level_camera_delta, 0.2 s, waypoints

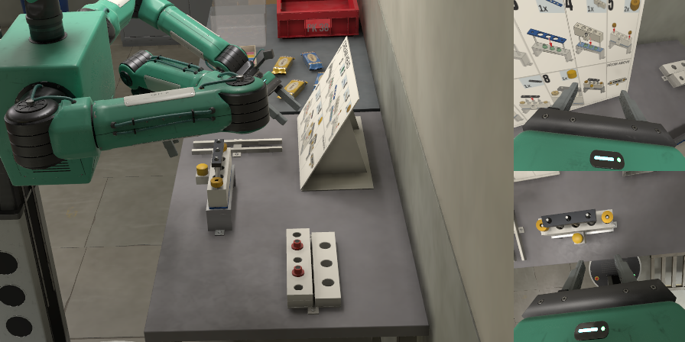R -251 975 1805, 27 96 1, 4 0 -100, 56. L 35 1036 2071, 72 60 -36, -45 0 -89, 79. Base. Camera 1195, -3 51 86, 100 5 0

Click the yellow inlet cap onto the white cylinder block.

done
